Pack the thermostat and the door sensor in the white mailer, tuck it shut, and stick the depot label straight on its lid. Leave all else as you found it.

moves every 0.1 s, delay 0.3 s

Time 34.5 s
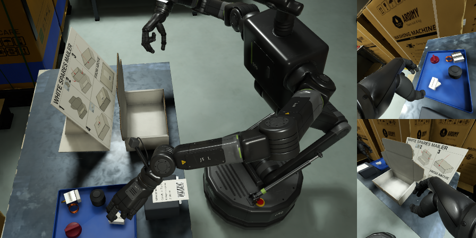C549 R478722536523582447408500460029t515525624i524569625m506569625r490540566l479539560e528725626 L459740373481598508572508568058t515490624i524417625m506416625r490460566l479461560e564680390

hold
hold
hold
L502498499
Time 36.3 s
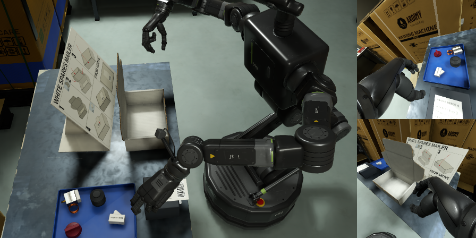C549 R478722536523582447408500460029t515525624i524569625m506569625r490540566l479539560e528725626 L480731373481598507573509567058t515490624i524417625m506416625r490460566l479461560e587676380

L550490498
L549489497
L549489497
L549490498
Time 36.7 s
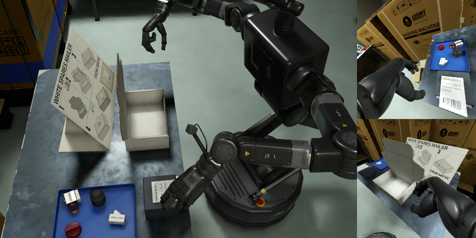C549 R478722536523582447408500460029t515525624i524569625m506569625r490540566l479539560e528725626 L501725372481598507573510568058t515490624i524417625m506416625r490460566l479461560e608677376

L549490498
R500499500 L548490497
L539491498
L530493499
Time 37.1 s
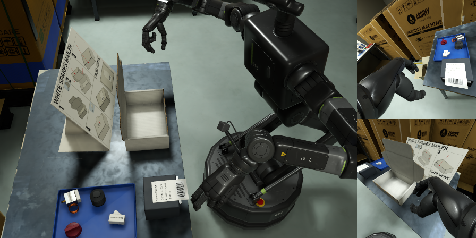C549 R478722536523582447408500460029t515525624i524569625m506569625r490540566l479539560e528725626 L522721372481598507573510568058t515490624i524417625m506416625r490460566l479461560e628687376

L516496499
L505499499
hold
L500499500
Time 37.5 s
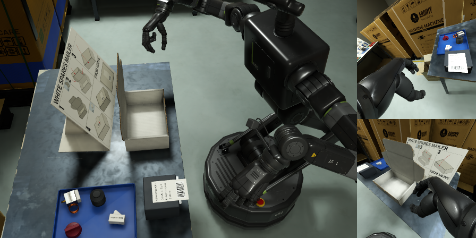C549 R478722536523582447408500460029t515525624i524569625m506569625r490540566l479539560e528725626 L539718371481598507573510568058t515490624i524417625m506416625r490460566l479461560e640701379

B500501499
B504506490
B511516474
B518527457
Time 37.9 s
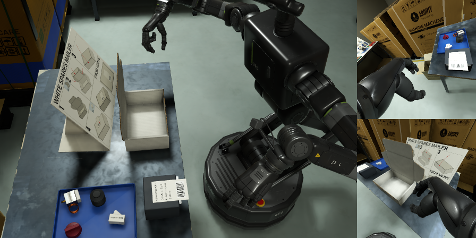C549 R478722536523582447408500460029t515525624i524569625m506569625r490540566l479539560e528725626 L540718371482598507573509568058t515490624i524417625m506416625r490460566l479461560e641702379

B523535444
B527539437
B527538438
B523534445
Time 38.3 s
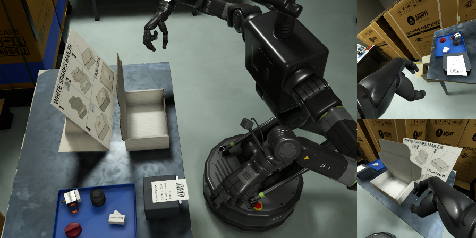C549 R479722538519581445406500467029t515525624i524569625m506569625r490540566l479539560e535725623 L530717369482598508578509562058t515490624i524417625m506416625r490460566l479461560e630702369

B517526457
B511515474
hold
hold
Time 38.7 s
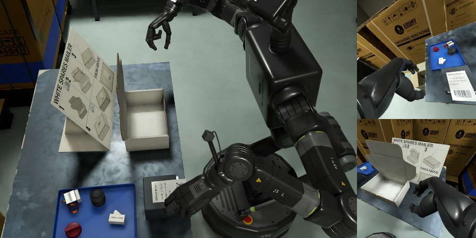C549 R481722539509582443401500484029t515525624i524569625m506569625r490540566l479539560e552725614 L500718364484598512588509547058t515490624i524417625m506416625r490460566l479461560e599702347

hold
hold
hold
hold
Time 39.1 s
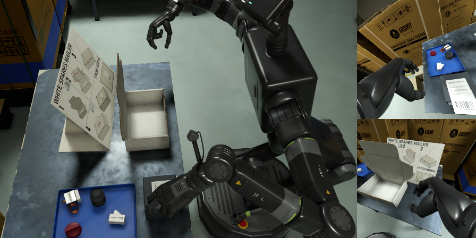C549 R481722541507582442401500489029t515525624i524569625m506569625r490540566l479539560e556726612 L492717365485598512590509543058t515490624i524417625m506416625r490460566l479461560e590702343

hold
hold
hold
L500500498
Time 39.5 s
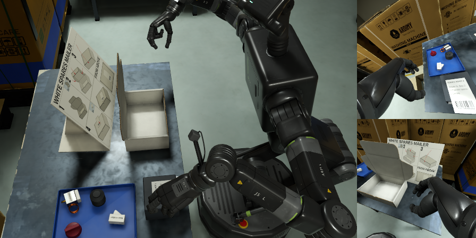C549 R481722540506582443401500489029t515525624i524569625m506569625r490540566l479539560e555725612 L492718365485598512590509543058t515490624i524417625m506416625r490460566l479461560e591702343

L501501495500499500500
L501502491
L502503487499498500500
L502505484499498500500e502512502
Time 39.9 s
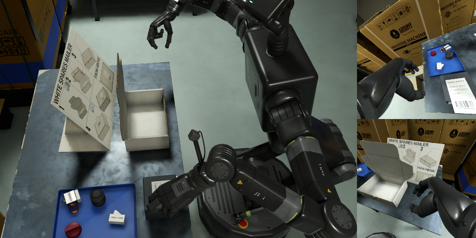C549 R481722541506582443401500489029t515525624i524569625m506569625r490540566l479539560e555725612 L493718364485598512590509543058t515490624i524417625m506416625r490460566l479461560e591702343

L502508483499498500500e501516502
L501510482499498500500e501518502
L501514481500498499500e499520503
L499516482500499498500e497523503
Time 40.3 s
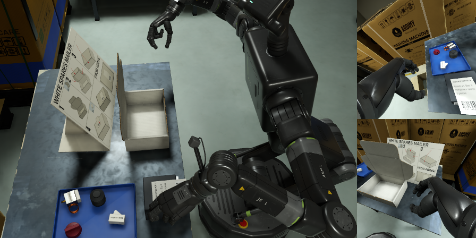C549 R481722541506582443401500489029t515525624i524569625m506569625r490540566l479539560e555725612 L493719359484598511589509545058t515490624i524417625m506416625r490460566l479461560e592706343

L497518484e494524504
L494521488500501498500e491526505
L491521493500502498500e487525506
L487522498500504498500e482525507
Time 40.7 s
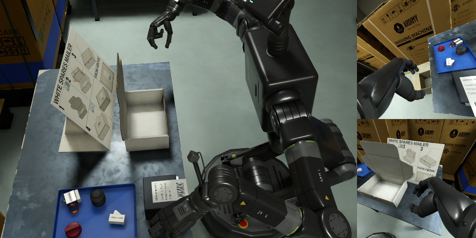C549 R481722541506582443401500489029t515525624i524569625m506569625r490540566l479539560e555725612 L494725351485598510588508547058t515490624i524417625m506416625r490460566l479461560e592714344

L483522503499506497500e477525508
L478520509498507497500e472523509
L474517514497509498500e469520510
L472514519497510498500e467517511
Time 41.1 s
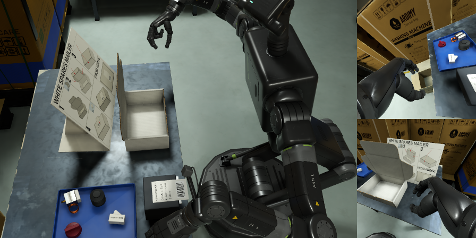C549 R481722541506582443401500489029t515525624i524569625m506569625r490540566l479539560e555725612 L490735347489599511590505544058t515490624i524417625m506416625r490460566l479461560e587725347

L471509522496511498500e466512511
L470505525495511499500e465508512
L470501527494512499500e465504512
L472497527493512499500
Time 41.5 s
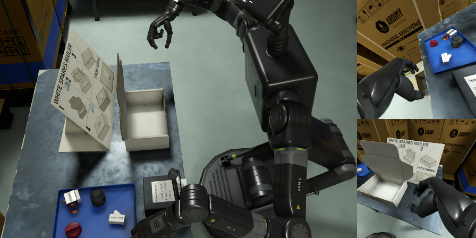C549 R481722541507582443401500489029t515525624i524569625m506569625r490540566l479539560e555725612 L479743352495599509595502532058t515490624i524417625m506416625r490460566l479461560e573734351

L473494526492511500500
L476492525492510500500
L479490523492510500500e474493509
L482489520492508500500e478491507
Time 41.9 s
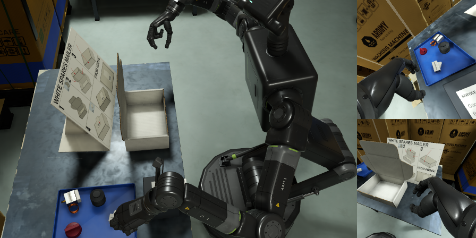C549 R481722541506582443401500489029t515525624i524569625m506569625r490540566l479539560e555725612 L466744363499600501599501515058t515490624i524417625m506416625r490460566l479461560e557736355

L486490517493507501500e482492507
L489491513495505501500e486494506
L493493509497504501500
L496495506498502500500
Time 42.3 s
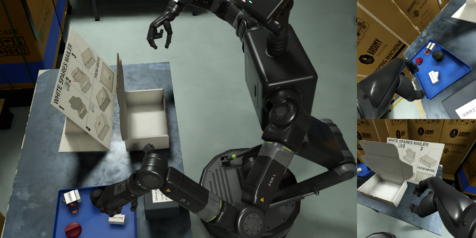C549 R481722541507582443401500489029t515525624i524569625m506569625r490540566l479539560e555725612 L456741372499599489600501500058t515490624i524417625m506416625r490460566l479461560e545733360

L499497502499501500500
hold
hold
L501499500
